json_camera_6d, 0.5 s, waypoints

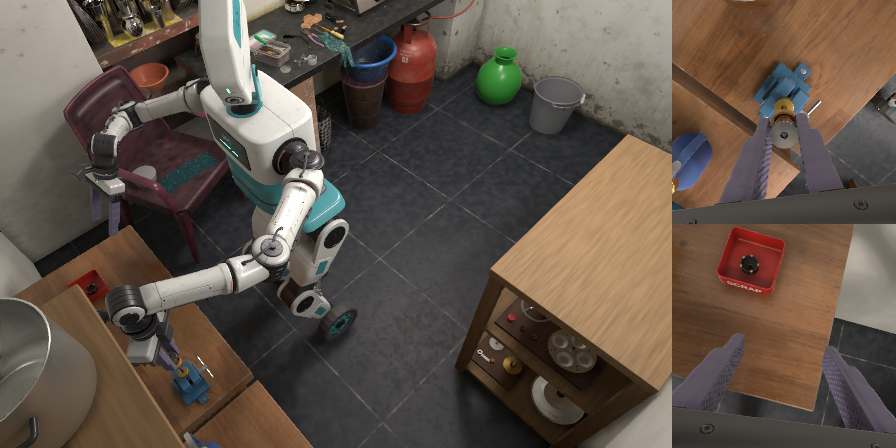R -698 -1 1401, -25 83 50, -76 -49 43, 82. L -381 312 1075, 6 62 79, 0 -79 62, 26. Base. Camera 2040, -5 -62 -79
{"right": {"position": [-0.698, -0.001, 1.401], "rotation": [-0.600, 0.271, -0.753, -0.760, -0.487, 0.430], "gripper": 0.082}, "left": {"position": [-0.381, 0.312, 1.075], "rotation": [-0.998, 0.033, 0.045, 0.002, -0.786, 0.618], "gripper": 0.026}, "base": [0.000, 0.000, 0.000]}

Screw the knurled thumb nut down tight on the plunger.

{"right": {"position": [-0.698, -0.001, 1.401], "rotation": [-0.601, 0.271, -0.752, -0.759, -0.489, 0.430], "gripper": 0.082}, "left": {"position": [-0.380, 0.313, 1.075], "rotation": [-0.458, -0.683, 0.570, 0.887, -0.390, 0.246], "gripper": 0.000}, "base": [0.000, 0.000, 0.000]}
